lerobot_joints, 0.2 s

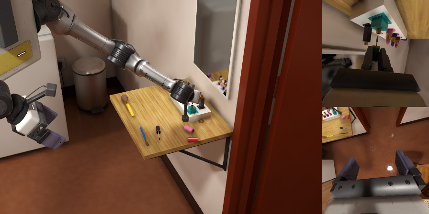R joints 59 55 -36 118 -93 79 2, 505 -226 1319, 38 56 -74, 80 -59 -4, 94. L joints 29 40 -32 70 -2 -100 107, 503 567 959, -13 78 -62, -99 -16 0, 17. Torso joints 517. Base. Camera 1188 -824 2016, -42 69 -58, 85 52 1
{"right_j1.pos": 58.5, "right_j2.pos": 54.5, "right_j3.pos": -35.9, "right_j4.pos": 118.1, "right_j5.pos": -92.6, "right_j6.pos": 79.5, "right_j7.pos": 1.6, "right_grip.pos": 100, "left_j1.pos": 28.5, "left_j2.pos": 40.1, "left_j3.pos": -31.8, "left_j4.pos": 70.4, "left_j5.pos": -1.8, "left_j6.pos": -100.1, "left_j7.pos": 107.4, "left_grip.pos": 18, "t1.pos": 516.8, "forward.pos": 0.0, "left.pos": 0.0, "turn_left.pos": 0.0}

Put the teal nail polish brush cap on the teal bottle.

{"right_j1.pos": 58.5, "right_j2.pos": 54.5, "right_j3.pos": -35.9, "right_j4.pos": 118.2, "right_j5.pos": -92.6, "right_j6.pos": 79.5, "right_j7.pos": 1.6, "right_grip.pos": 100, "left_j1.pos": 28.4, "left_j2.pos": 39.8, "left_j3.pos": -31.7, "left_j4.pos": 69.6, "left_j5.pos": -1.7, "left_j6.pos": -99.4, "left_j7.pos": 107.4, "left_grip.pos": 14, "t1.pos": 516.8, "forward.pos": 0.0, "left.pos": 0.0, "turn_left.pos": 0.0}
